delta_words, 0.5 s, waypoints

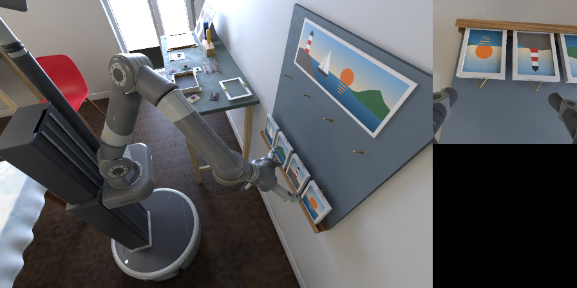R 217 654 377, 76 62 19, -24 0 97, 126, tips 0 -77 177, 30 124 158, 0 72 180, -30 124 158. Base. Camera 1631, -5 76 65, 100 6 0

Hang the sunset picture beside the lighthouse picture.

R right 73 down 30 near 49 tipright 2 open 5t500499499i500501499m500504499r500501499 B500500500
